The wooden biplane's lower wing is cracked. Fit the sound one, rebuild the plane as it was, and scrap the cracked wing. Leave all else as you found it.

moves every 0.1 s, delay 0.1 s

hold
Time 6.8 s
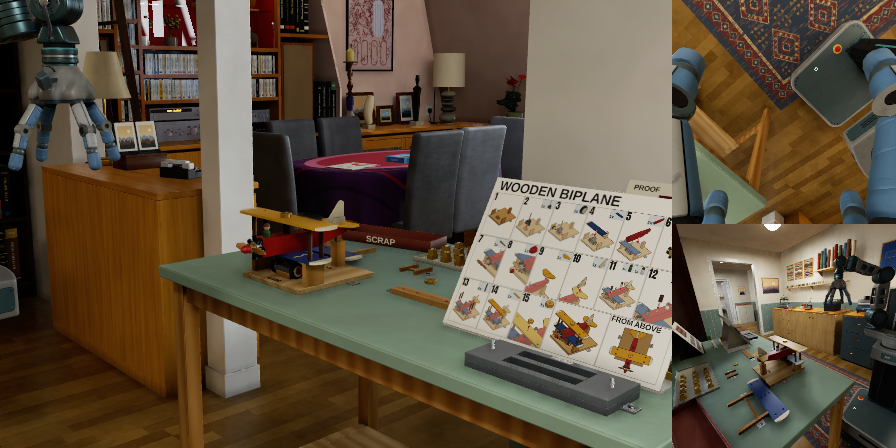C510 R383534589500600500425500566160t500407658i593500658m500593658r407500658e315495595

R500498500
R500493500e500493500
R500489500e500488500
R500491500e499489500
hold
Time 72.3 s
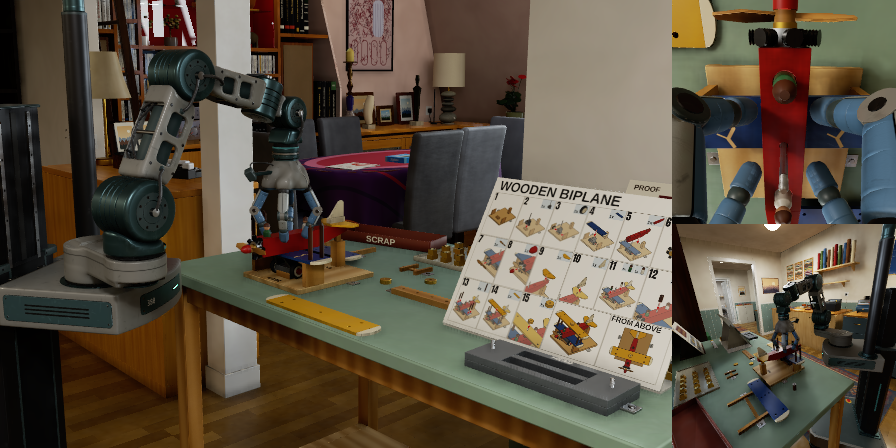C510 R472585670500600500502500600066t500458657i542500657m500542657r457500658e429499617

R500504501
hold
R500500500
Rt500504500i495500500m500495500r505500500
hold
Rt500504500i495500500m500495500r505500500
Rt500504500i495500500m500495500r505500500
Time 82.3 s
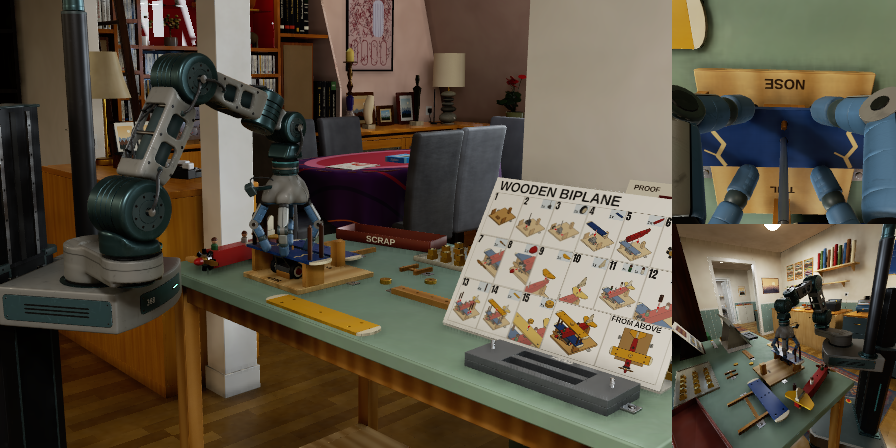C510 R472592670500600500501500600075t500455656i543500657m500548657r454500657e430500618

hold
hold
R500499500
R500497500
R500494500
R500492500
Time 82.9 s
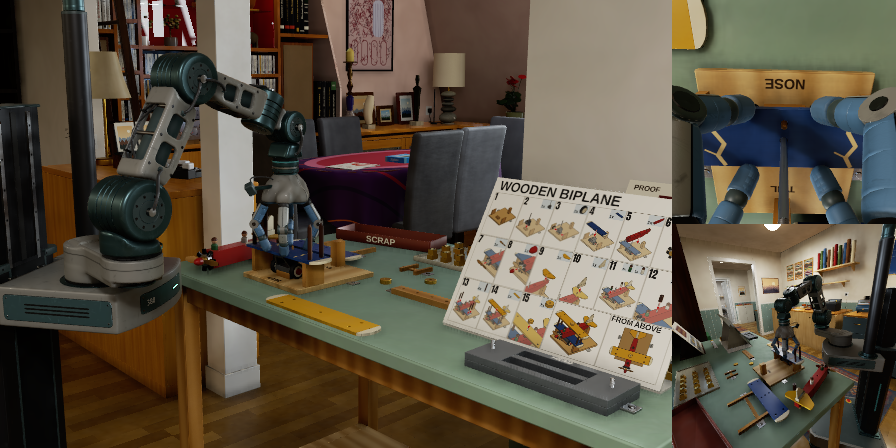C510 R472591670500600500501500600074t500455657i543500657m500548657r454500657e430500618

R500488500
R500483500
R500478500
R500475500
R500473500
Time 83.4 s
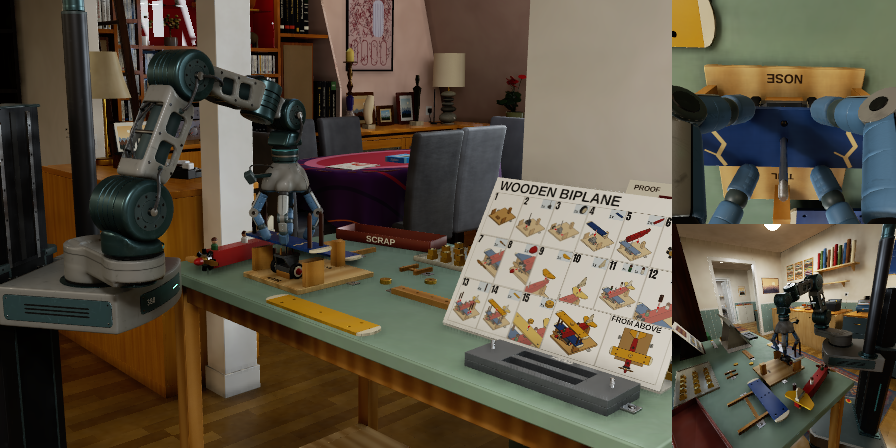C510 R472584670500600500501500600074t500455657i543500657m500548657r454500657e429498616

R500473501
R500474500
R500474500
R500473500
R500472500
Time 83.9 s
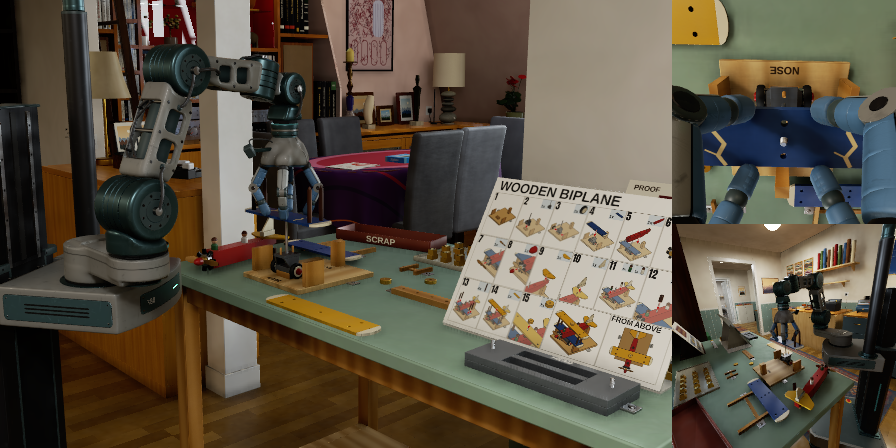C510 R472570670500600500501500600074t500455657i543500657m500548657r454500657e427496614

R501473499
R503475497
R506481493
R510488488
R514497483
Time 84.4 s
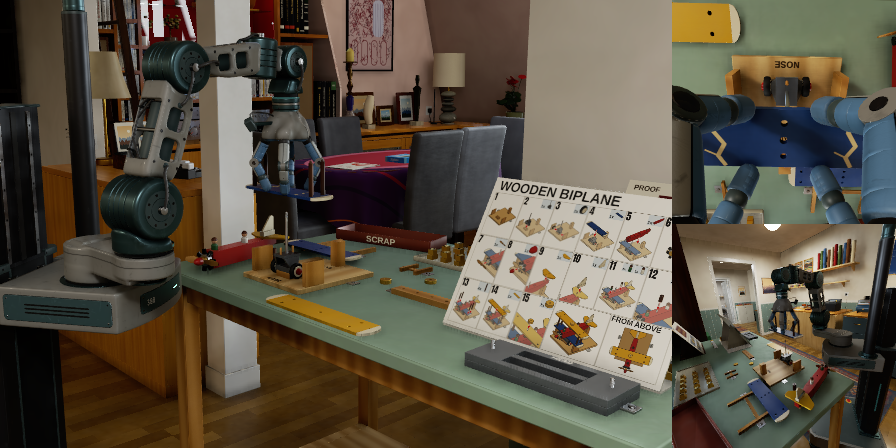C510 R474557669500600500501500600074t500455657i543500657m500548657r454500657e427495613

R517503479
R518507478
R518507478
R518507479e504505494
R518507479
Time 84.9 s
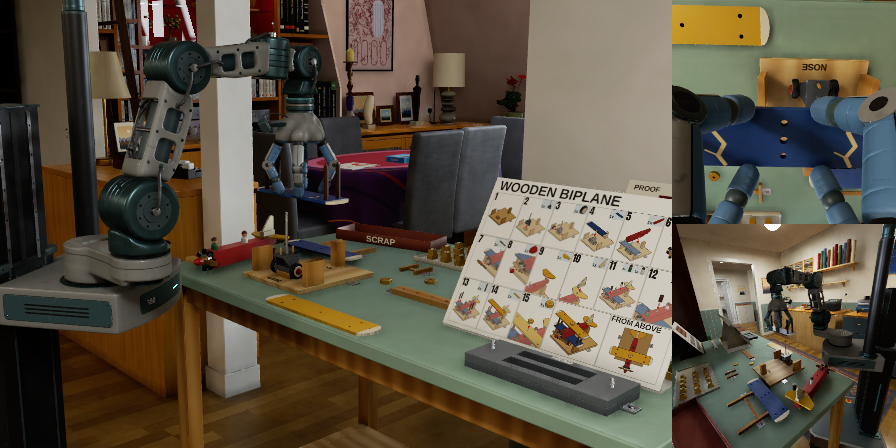C510 R482558659500600500501500600074t500455657i543500657m500548657r454500657e429495610

R517508479
R517508479
R517509479
R517510479
R517512480
